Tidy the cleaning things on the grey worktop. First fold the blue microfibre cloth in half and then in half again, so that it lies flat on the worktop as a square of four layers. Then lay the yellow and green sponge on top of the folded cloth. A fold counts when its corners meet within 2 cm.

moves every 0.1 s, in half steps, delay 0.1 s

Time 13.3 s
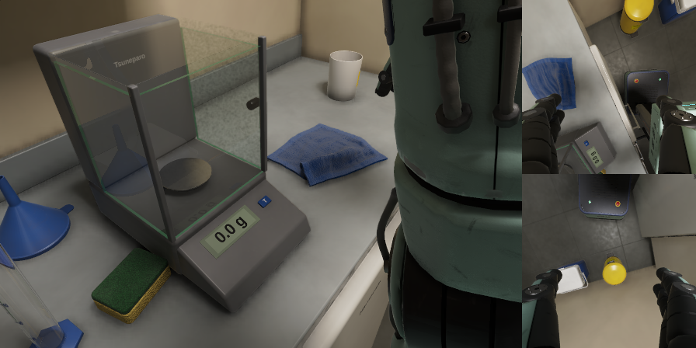C538 R669567317500600500449500586153t500408677i515590678m485590678e644477235 L564557362500600500551500414152t500592677i515409678m485409678e512457296

hold
L497502503t500496500i500504500m500504500
L492506512500498500500t500493500i500508500m500508500
L485512523t500490500i500510500m500510500
L481516529499496498500t500489500i500510500m500510500
L475520537499494498500t500490500i500510500m500510500
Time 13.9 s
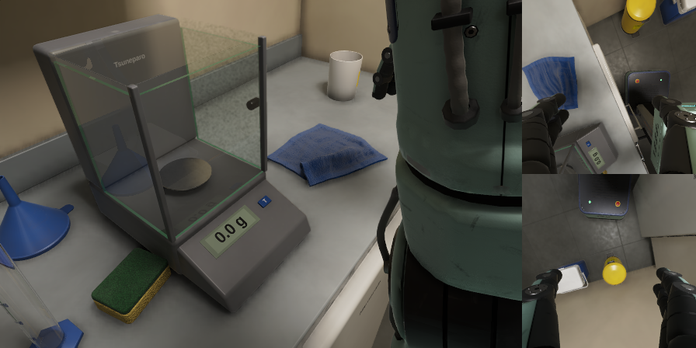C538 R669567318500600500449500586153t500408677i515590678m485590678e644477235 L562559365500600500552500414142t500583677i515419678m485419678e512457298

L471522543500494500500t500492500i500511500m500511500
L468526546500494500500t500494500i500511500m500511500
L467528549497494499500t500495500i500511500m500511500
L465528549499494498500t500494500i500511500m500511500
L466526551500494500500t500493500i500511500m500511500
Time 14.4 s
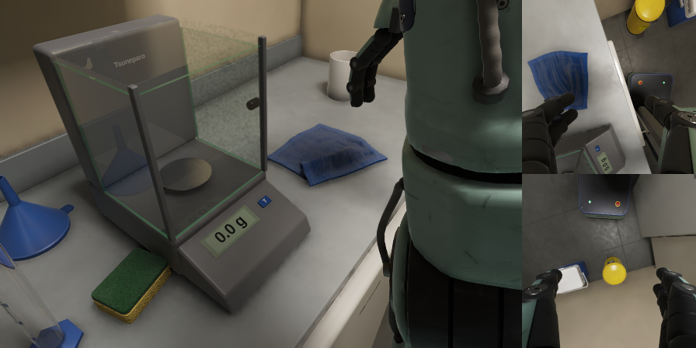C538 R669567318500600500449500586153t500408677i515590678m485590678e644477235 L553566377501600498557497418115t500572677i515435678m485435678e516457306

L465526549500494500500t500492500i500511500m500511500
L465528549499494498500t500492500i500511500m500511500
L465528549499494498500t500491500i500512500m500512500
L465528549500492500500t500491500i500512500m500512500
L466526551500494500500t500491500i500512500m500512500
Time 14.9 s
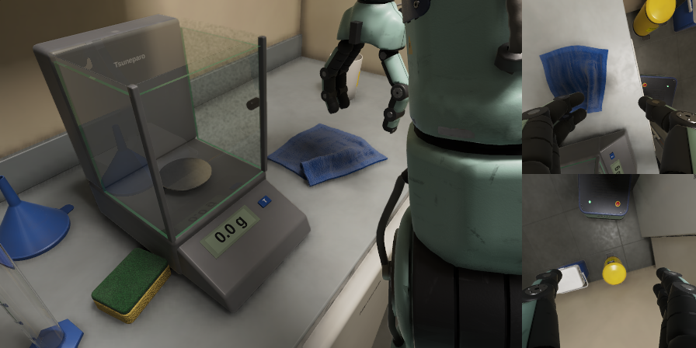C538 R669567318500600500449500586153t500408677i515590678m485590678e644477235 L543574392503600496562495422084t500559677i515453678m485453678e522460319

L466526551500494500500t500491500i500512500m500512500
L465528549499492498500t500491500i500512500m500512500
L465528549t500490500i500512500m500512500
L465526549502494499500t500490500i500512500m500512500
L466526551500492500500t500489500i500506500m500506500
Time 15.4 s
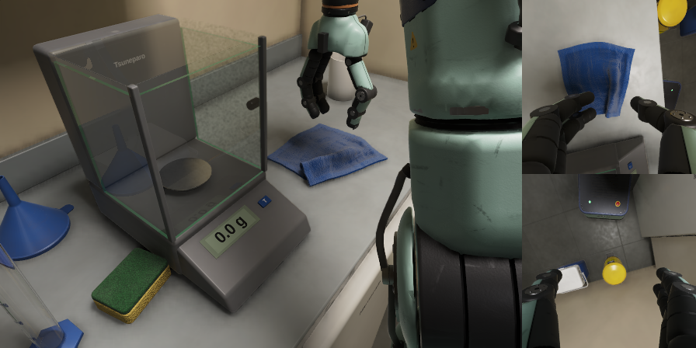C538 R669567318500600500449500586153t500408677i515590678m485590678e644477235 L534581404504600495566494425056t500546677i515468678m485468678e526464330

L466526551500492500500t500488500i500506500m500506500
L466528551499494498500t500488500i500504500m500504500
L466528547499494498500t500488500
L468526546500494500500t500498499i500502499m500502499
L471522541502494499500t500493497i500506498m500506498
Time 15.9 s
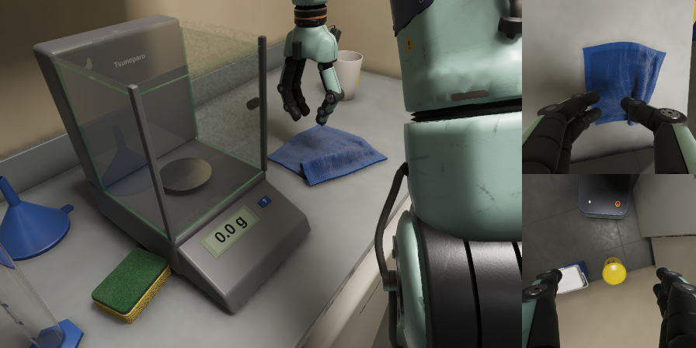C538 R669567318500600500449500586153t500408677i515590678m485590678e644477235 L525588417505600494570492429031t500529677i515476678m485476678e529472344

L477518534t500497500i500501500m500501500
L480514527500498500500t500497500i500501500m500501500
L486512520500498500500t500493499i500504499m500504499
L492508514t500487496i500509497m500509497
L498502505t500499501i500498501m500498501
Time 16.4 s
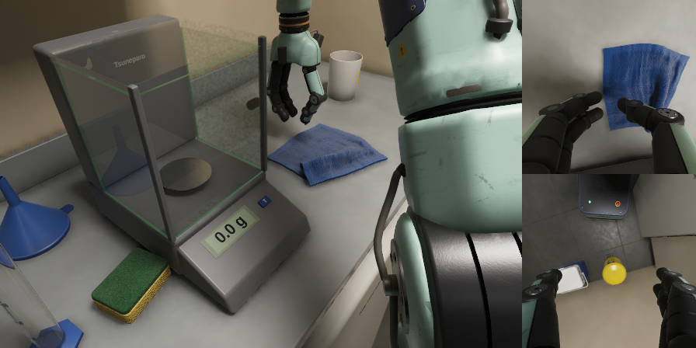C538 R669567318500600500449500586153t500408677i515590678m485590678e644477235 L519593425506600494572491432021t500524676i515480677m485480677e529479353

hold
Li500493502m500493502
Lt500503501
L501508497500498500500t500501500
L502524495501498502500
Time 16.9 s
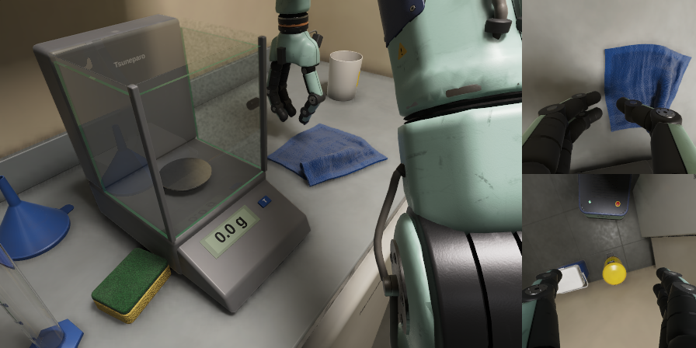C538 R669567318500600500449500586153t500408677i515590678m485590678e644477235 L519593425506600494573492432024t500524677i515477678m485477678e529479353

L502538493
L502548493503500501500
L500546496
L500536496
L499524498
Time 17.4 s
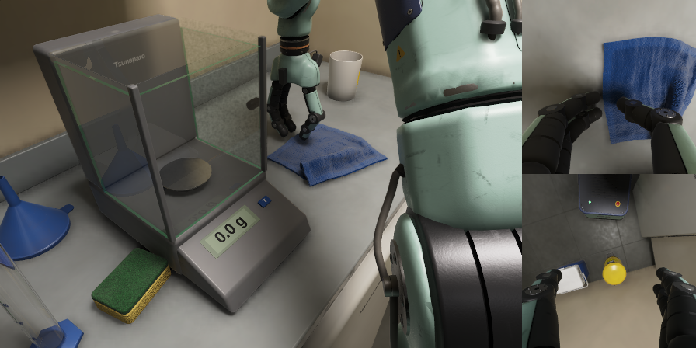C538 R669567318500600500449500586153t500408677i515590678m485590678e644477235 L520604424505600495573493432025t500524677i515477678m485477678e530482356

L499518498
L500510500
hold
L502506499
hold
L502506499500500500500t500499500
Lt500496500i500503501m500503501
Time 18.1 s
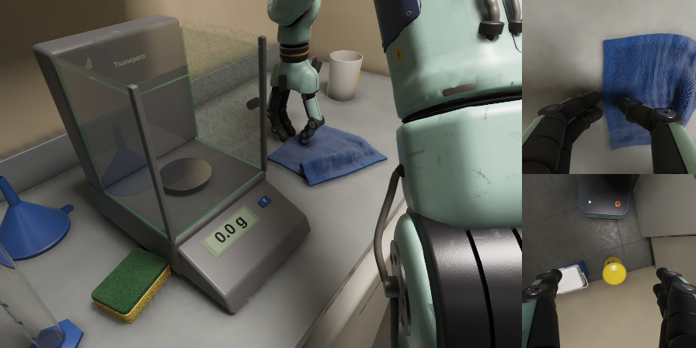C538 R669567317500600500449500586153t500408677i515590678m485590678e644477235 L519606424505600496573494432025t500525677i515478678m485478678e530483357

Lt500494500i500504501m500504501
hold
Lt500494500i500505500m500505500
Lt500495500i500506500m500505500
Lt500495500m500505500
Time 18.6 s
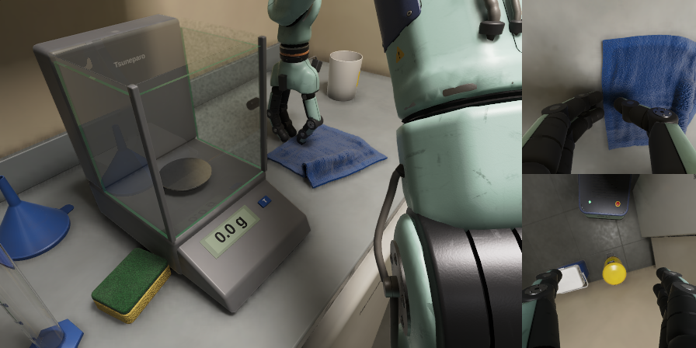C538 R669567317500600500449500586153t500408677i515590678m485590678e644477235 L519606424505600496573494432015t500519677i515481678m485481678e530483357

Lt500495500i500505500m500505500
Lt500495500i500505500m500505500
Lt500495500i500505500m500505500
Lt500501500i500506500m500505500
Li500506500m500505500
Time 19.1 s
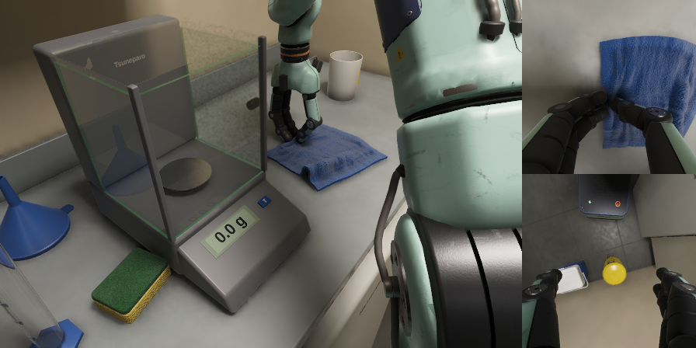C538 R669567317500600500449500586153t500408677i515590678m485590678e644477235 L520606424505600496573493432002t500512677i515488678m485489678e530483357

Lt500502500i500506500m500505500
Li500506500m500505500
Li500501499m500501499
Lt500489496i500509496m500508496
Lt500479490i500516491m500516492
L499506498t500473486i500521489m500521490
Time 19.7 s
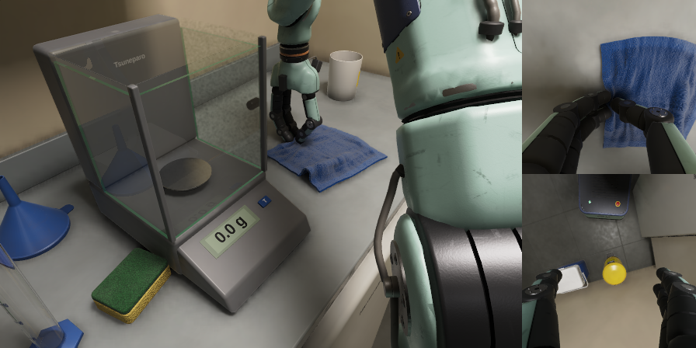C538 R669567317500600500449500586153t500408677i515590678m485590678e644477235 L520606424505600496573493432000t500514676i515494678m485493678e530483357

hold
hold
hold
L501494508504508505500
L506482517507516506500
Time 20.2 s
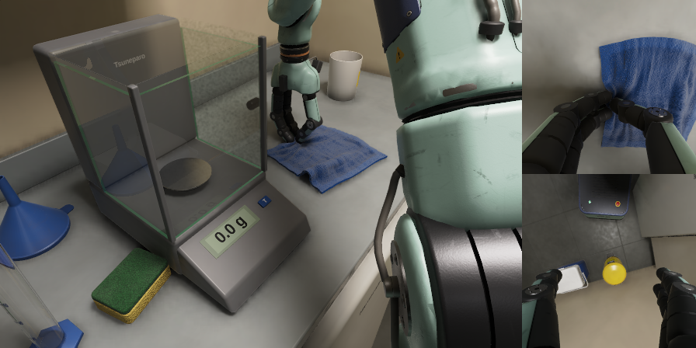C538 R669567317500600500449500586153t500408677i515590678m485590678e644477235 L520606424505600496573494432000t500512676i515496678m485495678e530483357

L514474525507520508500
L517474528507524508500
L518482530509528507500
L516488532508528505500
L512490536508526505500
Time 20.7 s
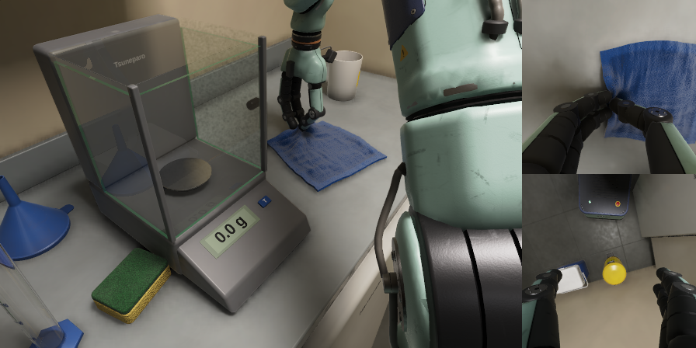C538 R669567318500600500449500586153t500408677i515590678m485590678e644477235 L523601431498600503557503418000t500512676i515496678m485495678e532482356

L505494537506522504500
L499496537505514502500
L495496532
L496498518503502501500
hold
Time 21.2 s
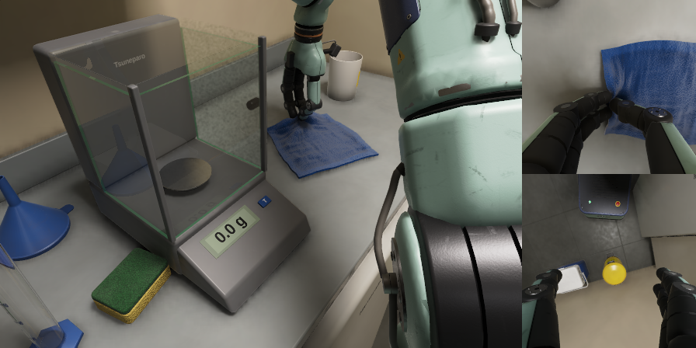C538 R669567318500600500449500586153t500408677i515590678m485590678e644477235 L523599441496600507545508411000t500512676i515495678m485495678e533484359

hold
hold
hold
L503486490510504503500
L505470479518510508500
L511460462526510512500
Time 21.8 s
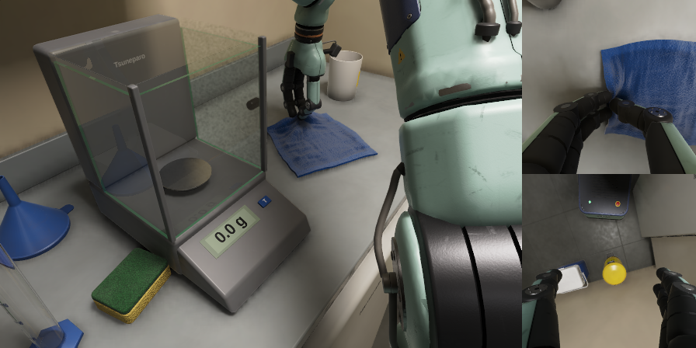C538 R669567318500600500449500586153t500408677i515590678m485590678e644477235 L523599440495599510543511411000t500512676i515495678m485495678e533483357

L516462451528504513500
L517472455526502512500
L516484462521500509500
L513490467518500508500
L514492469515500507500
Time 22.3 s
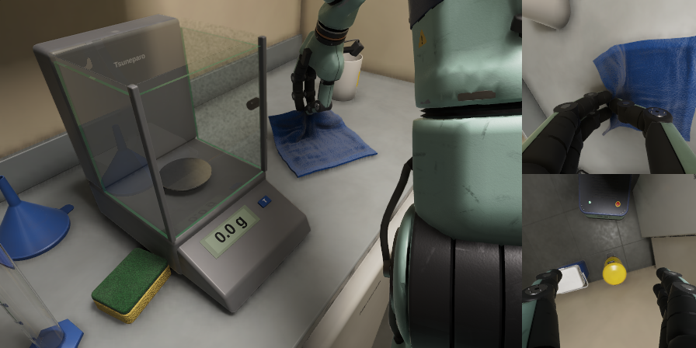C538 R669567317500600500449500586153t500408677i515590678m485590678e644477235 L527590430486593533537536414000t500512676i515495678m485495678e533468339

L513496472515498505500
L510500475513498506500
L509502478513500506500
L509500478513500506500
L508500476511500507500
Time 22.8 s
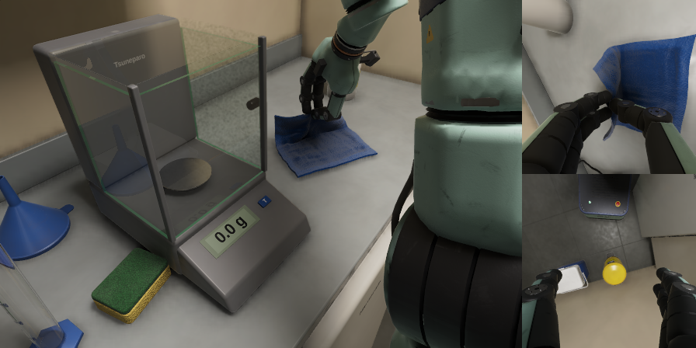C538 R669567318500600500449500586153t500408677i515590678m485590678e644477235 L530589423481587546534549420000t500512676i515495678m485494678e533464332

L513506467510500505500
L519514454508498504500
L521518449505498502500
L519518454503500501500
L514516469
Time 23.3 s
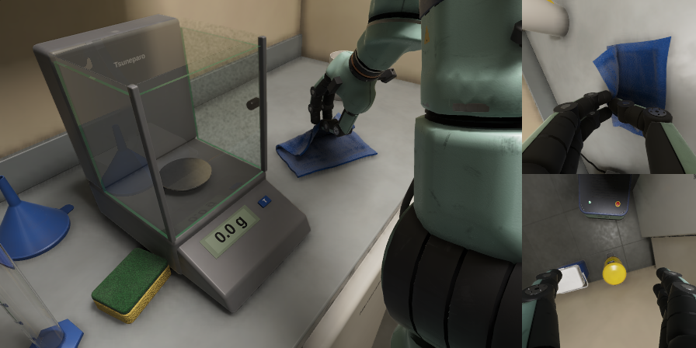C538 R669567318500600500449500586153t500408677i515590678m485590678e644477235 L534591413477582552532557425000t500512676i515495678m485494678e531462328

L506508487
hold
L499500498
hold
hold
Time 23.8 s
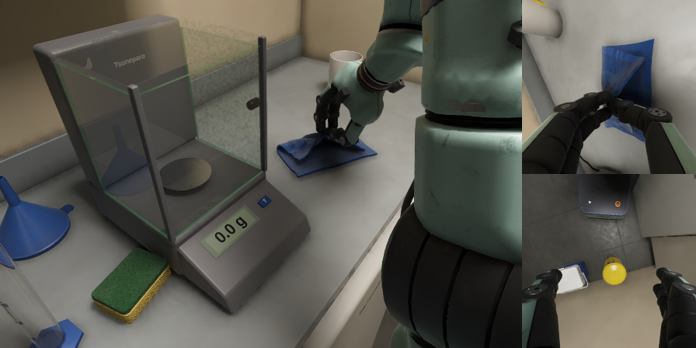C538 R669567318500600500449500586153t500408677i515590678m485590678e644477235 L536593409477582553532557425000t500512676i515495678m485494678e532462328

hold
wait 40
L507510491492500496500
L516520481482500492500
L516524481478500491500
L512522487480500493500
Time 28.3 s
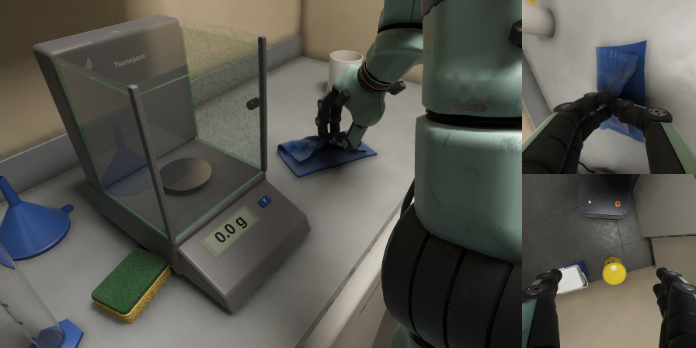C538 R669567318500600500449500586153t500408677i515590678m485590678e644477235 L538596407480586547534551421000t500512676i515495678m485494678e532462329

L510522488480500493500
L507522491479500491500e500510517
L504522494481500490500e495512521
L501514497486500492500e496508517
L502506499e498504507
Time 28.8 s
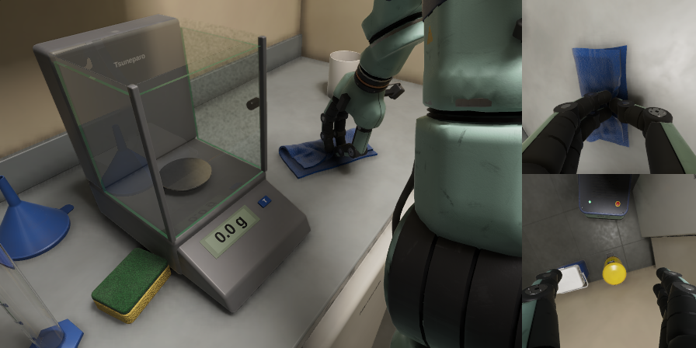C538 R669567318500600500449500586153t500408677i515590678m485590678e644477235 L540602404486594531537534413000t500512676i515495678m485494678e534465333

hold
hold
hold
Lt500481490i500515492m500514492
Lt500496496i500498497m500499497
Lt500511500i500483500m500484500
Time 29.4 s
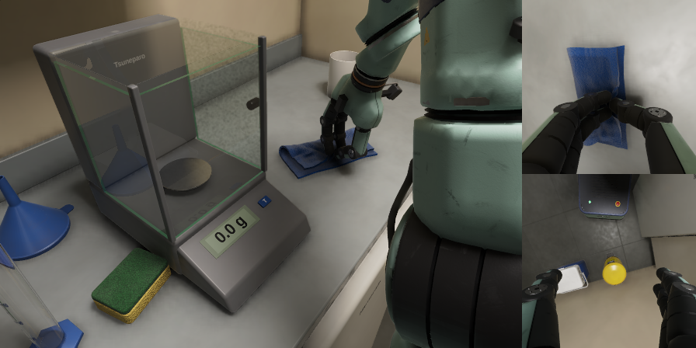C538 R669567318500600500449500586153t500408677i515590678m485590678e644477235 L541603404488595528537531413000t500512676i515495678m485494678e534465334

Lt500516501i500479500m500480500
Lt500518502i500478501m500480501
Lt500509502i500489501m500490501
Li500497501m500497501
Lt500499500i500501500
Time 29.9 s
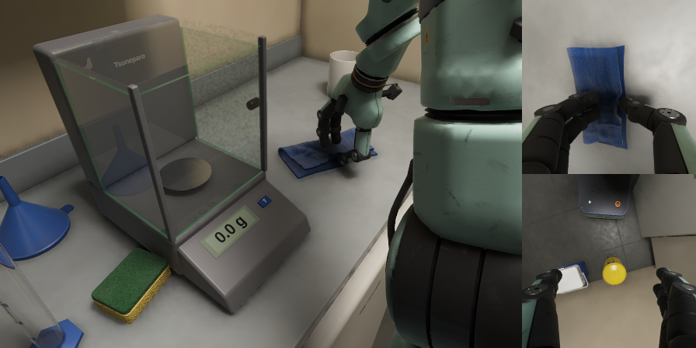C538 R669567318500600500449500586153t500408677i515590678m485590678e644477235 L541603404488595528537531413031t500527677i515474678m485474678e534465334

Lt500499500
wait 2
L500494500499494498500
L500488500499486496500
L498482501498478494500
L497478499496470491500
L496474500496466489500
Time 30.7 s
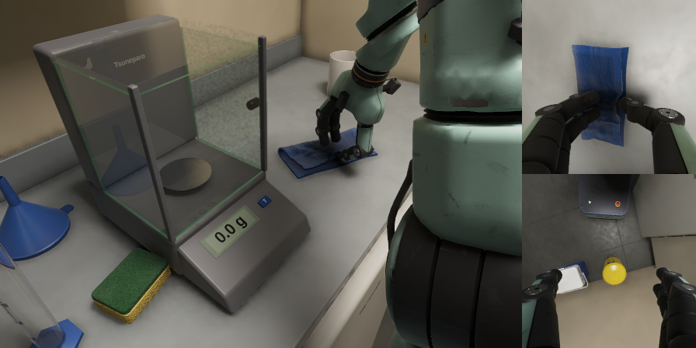C538 R669567318500600500449500586153t500408677i515590678m485590678e644477235 L540601404488596526546529416031t500527677i515474678m485474678e533464333

L491474499494466489500
L487476499494466489500
L485480499496466491500
L480482499496464491500
L478486498494464489500
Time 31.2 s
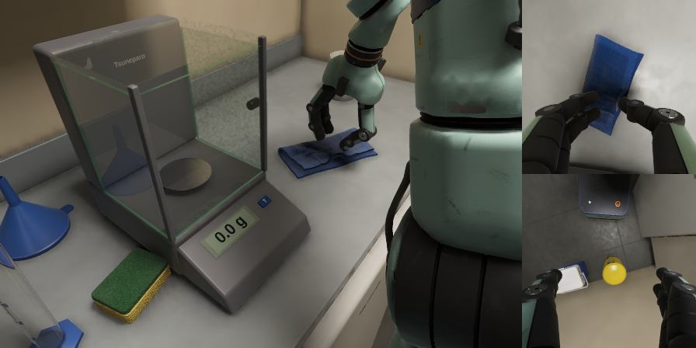C538 R669567318500600500449500586153t500408677i515590678m485590678e644477235 L538594403490598519573520435030t500527677i515474678m485474678e529463330

L475488497496466489500
L474492495496466489500
L473494495496464489500
L473496497495464491500
L473498497495466491500
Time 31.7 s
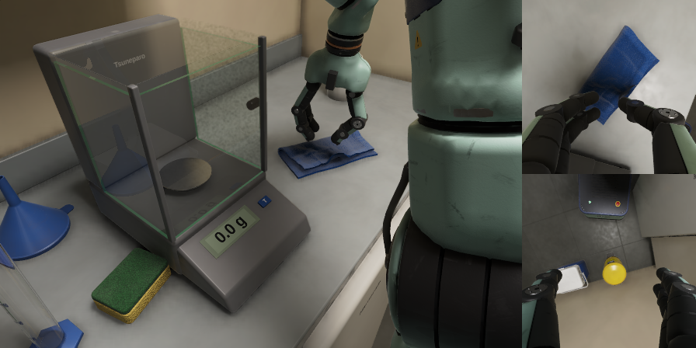C538 R669567317500600500449500586153t500408677i515590678m485590678e644477235 L531592402495599513592509462030t500527677i515474678m485474678e526463328

L473498495496466489500
L473498495496464489500
L473500495496464489500
L473500497496466491500
L471500496495466491500
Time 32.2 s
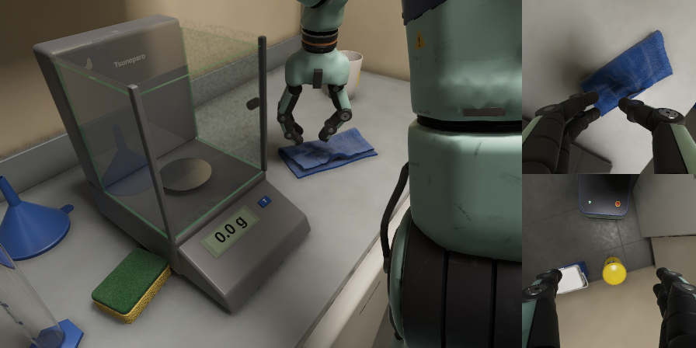C538 R669567318500600500449500586153t500408677i515590678m485590678e644477235 L524591401502600508600499494030t500527677i515474678m485474678e525463329

L473498495494466489500
L473500495496466489500
L473500495496466491500
L475500497496468491500
L482498498497476493500
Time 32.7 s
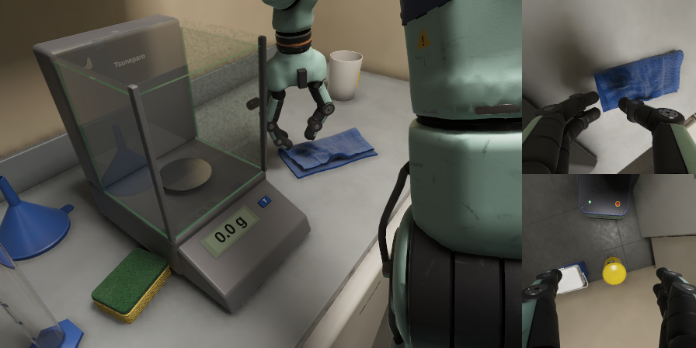C538 R669567318500600500449500586153t500408677i515590678m485590678e644477235 L516591400510599505595489529030t500527677i515474678m485474678e524464330

L488500496499484496500
L495500498499492498500
L497500499
hold
hold
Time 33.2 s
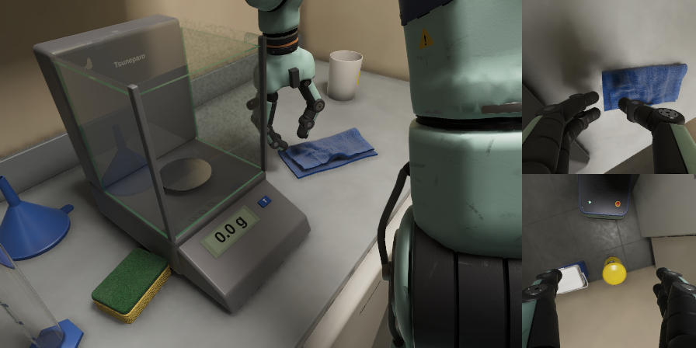C538 R669567318500600500449500586153t500408677i515590678m485590678e644477235 L514591399512599505591486539030t500527677i515474678m485474678e524464330

L504516499500498500500
L506532498500496500500
L506546498500494500500
L504550499500494500500
L503544497
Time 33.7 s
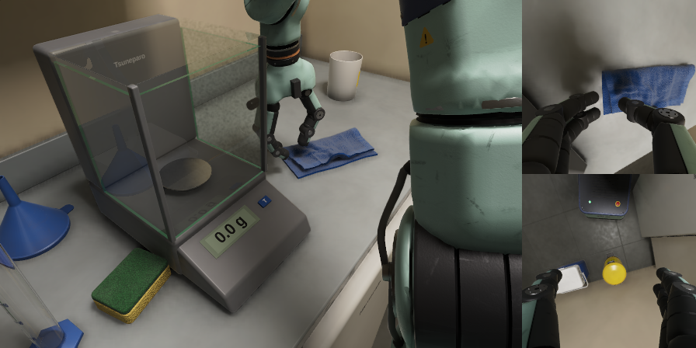C538 R669567318500600500449500586153t500408677i515590678m485590678e644477235 L515599399512599506590487542030t500527677i515474678m485474678e526467336

L502534499
L500522500
L500516500
hold
hold
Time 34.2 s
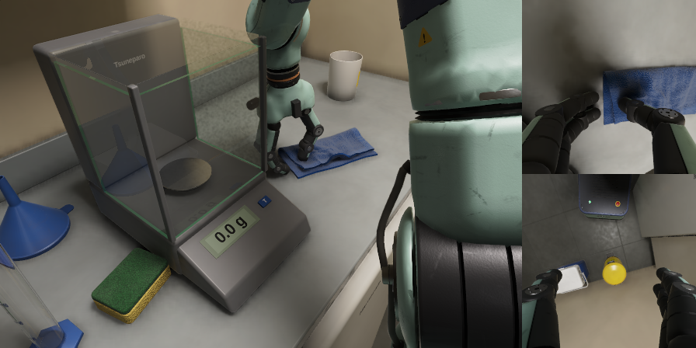C538 R669567318500600500449500586153t500408677i515590678m485590678e644477235 L515605399512599506589487543030t500527677i515475677m485475678e528470340

hold
Lt500496500i500502501m500502501
Lt500495500i500503501m500504501
Lt500495500i500504501
Lt500494500i500504500m500505500
Lt500494500i500505500m500505500
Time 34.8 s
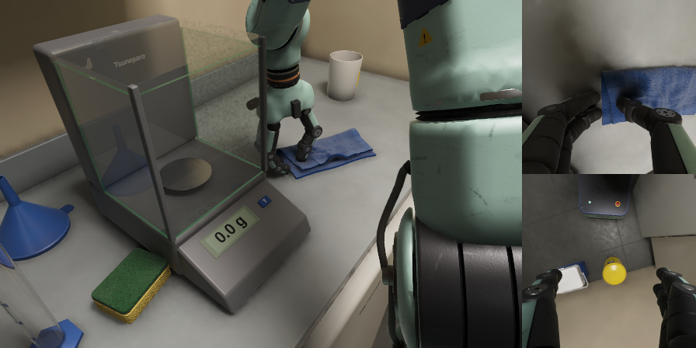C538 R669567317500600500449500586153t500408677i515590678m485590678e644477235 L515605399512599506589487543023t500523677i515477678m485478678e528470340

Lt500494500i500505500m500505500
Lt500494499m500504500
Lt500494499i500504500m500504500
Lt500494500i500504500m500505500
Li500504500
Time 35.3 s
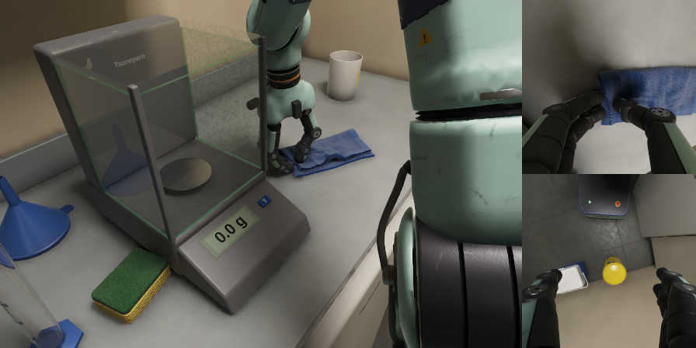C538 R669567317500600500449500586153t500408677i515590678m485590678e644477235 L516606399512599506589486542010t500516677i515483678m485484678e528470340

Lt500498500i500504500m500505500
Lt500501500i500505500m500505500
Li500505500m500505500
L499504498i500505500m500505500
Li500505500m500506500
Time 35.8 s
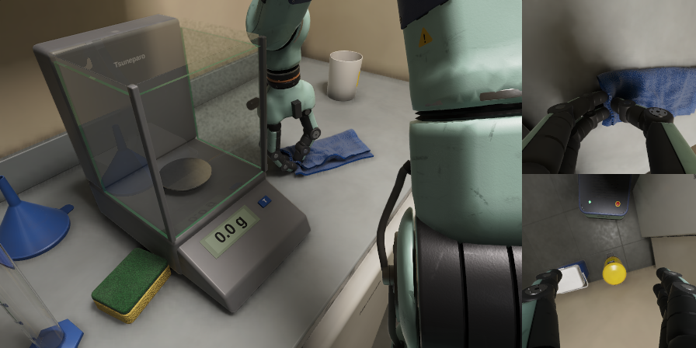C538 R669567317500600500449500586153t500408677i515590678m485590678e644477235 L516606399513599506589486542003t500515677i515490678m485491678e528470340

Li500506500m500506500
L500504500i500506499
Lt500494498i500505498m500506497
Lt500483493i500512494m500513493
Lt500474487i500518490m500520489
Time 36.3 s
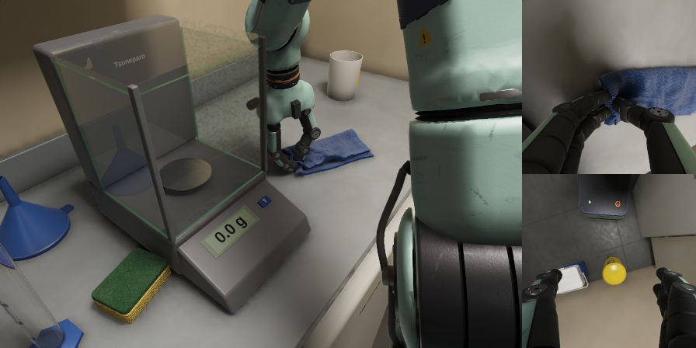C538 R669567317500600500449500586153t500408677i515590678m485590678e644477235 L515606399513599506589486543000t500516677i515494679m485494679e528470340

Lt500472485i500520489m500521488
Lt500473486m500521489
hold
hold
L505488502495500510500
L512470504491500521500
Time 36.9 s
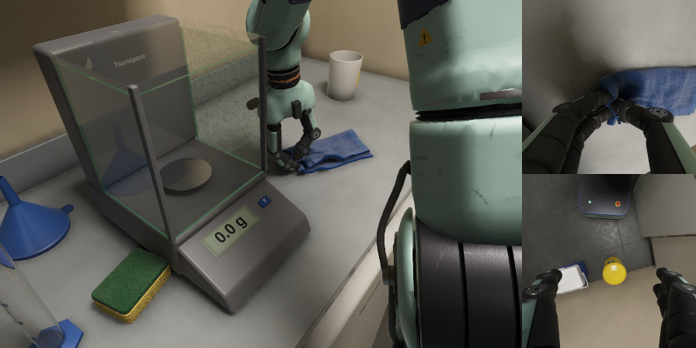C538 R669567317500600500449500586153t500408677i515590678m485590678e644477235 L516606399513599506589486542000t500514676i515495677m485496678e528470340

L520458507488500526500
L523454511487500528500
L530452517487500528500
L539454519487500528500
L549460522487500528500
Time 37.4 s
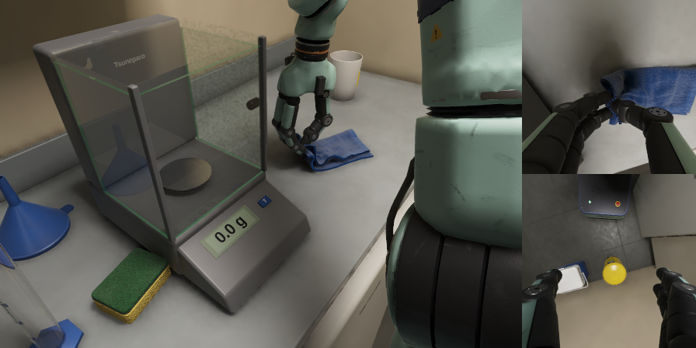C538 R669567318500600500449500586153t500408677i515590678m485590678e644477235 L520595401491600496590510542000t500513676i515495677m485496678e535467338

L557468526487500528500
L562482528487500528500
L564494527486500526500e586542542
L562506528491500521500e575544540
L559516527494500513500
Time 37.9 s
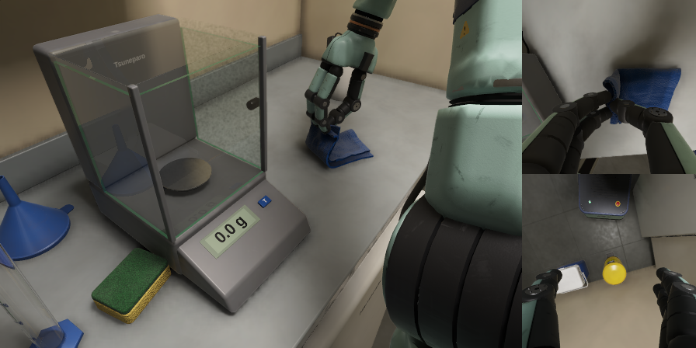C538 R669567318500600500449500586153t500408677i515590678m485590678e644477235 L535588408467593484584537540000t500512676i515495677m485495678e554473345

L552518523
L541518519
L525512510
hold
hold
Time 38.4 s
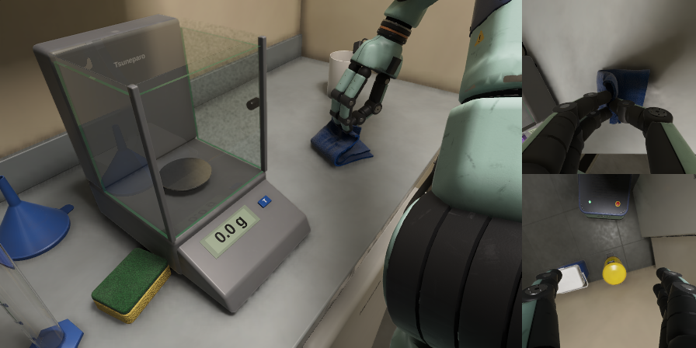C538 R669567318500600500449500586153t500408677i515590678m485590678e644477235 L546592414461590482582543538000t500512676i515495677m485495678e566482351

L500500500
hold
hold
L499502498
L505512496501498497500
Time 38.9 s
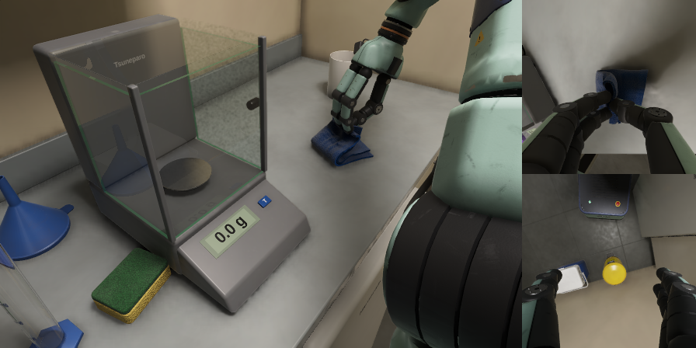C538 R669567318500600500449500586153t500408677i515590678m485590678e644477235 L547593414462591482582542539000t500512676i515495677m485495678e566482352

L510526492502498495500
L512532493505500490500
L510530498506500487500
L504516500505500492500
hold
